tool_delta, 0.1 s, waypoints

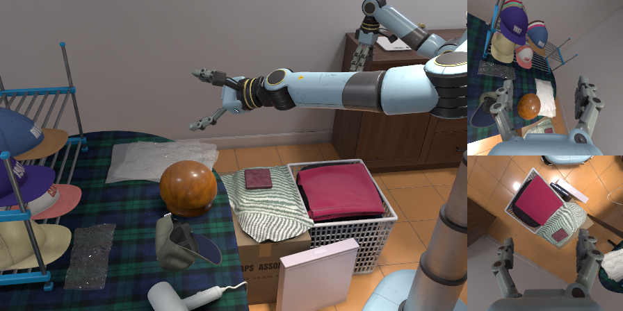R 499 690 1630, 0 100 0, -61 0 -79, 104. L -89 488 942, -84 34 42, 11 -64 76, 104. Camera 1010, 0 56 83, 100 -1 0

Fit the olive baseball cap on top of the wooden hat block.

R500500500 L481439492485493511500
